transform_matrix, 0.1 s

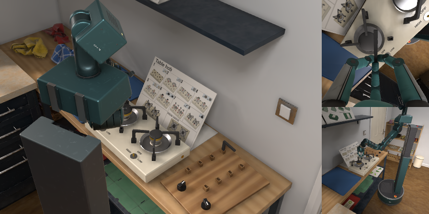R 527 294 222, 2 -7 -100, -98 17 -3, 4, tips 0 -10 152, 10 6 153, -9 5 151. Base. Camera -655 -604 1343, 68 38 -63, 49 -87 0
matrix: -0.172 -0.985 0.017 0.527 -0.983 0.170 -0.072 0.294 0.068 -0.029 -0.997 0.222; gripper: 0.004; thumb: 0.000 -0.010 0.152; index: 0.010 0.006 0.153; middle: -0.009 0.005 0.151
base: 0.000 0.000 0.000

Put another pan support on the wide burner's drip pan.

matrix: -0.112 -0.993 0.029 0.525 -0.992 0.110 -0.066 0.346 0.063 -0.036 -0.997 0.206; gripper: 0.006; thumb: 0.001 0.008 0.142; index: -0.011 -0.011 0.137; middle: 0.008 -0.005 0.140
